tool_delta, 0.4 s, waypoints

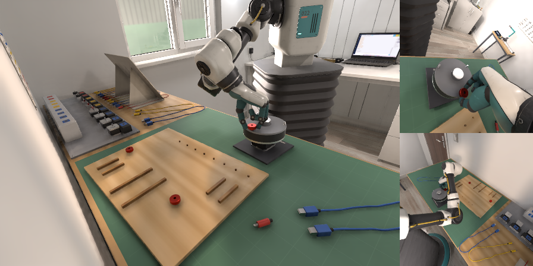R 130 280 538, 0 100 0, 100 0 -9, 12, tips 14 27 125, 15 65 126, 7 43 74, -10 40 66, -22 39 59. Base. Camera 387, -4 48 88, 100 9 0

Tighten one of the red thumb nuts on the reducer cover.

R500499501500500584488t502514497i502487496m500500497r500500497l501501498 B500500500
